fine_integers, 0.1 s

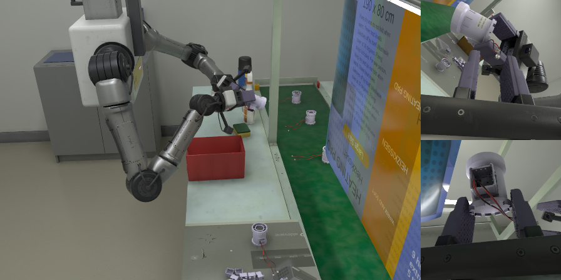R 477 -100 1131, 91 40 -7, -36 72 -59, 48. L 452 -13 1120, 29 -95 13, -73 -13 67, 29. Base. Camera 327 -1498 1712, 1 88 -47, 100 -3 -4
47705,-10001,113119,-8188,14226,-1682,4788,45179,-1329,111957,14543,-4018,9146,2890,0,0,0

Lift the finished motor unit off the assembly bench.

48076,-9826,114855,-6162,15515,-821,3843,45655,-3091,111958,14549,-4007,9154,2890,-11,6,0
